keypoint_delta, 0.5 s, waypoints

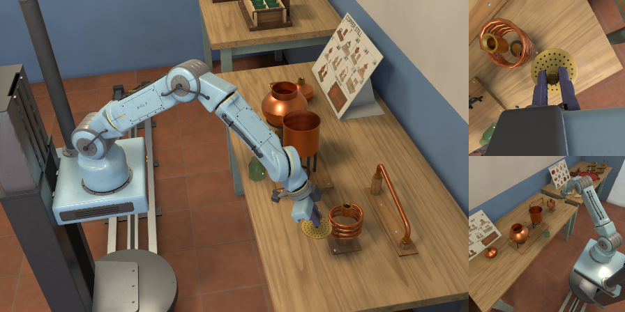R 170 1011 994, 48 87 -14, -28 0 -96, 17. Base. Camera 1176, -3 62 78, 100 6 0

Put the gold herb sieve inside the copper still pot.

R429373624497500509509500523
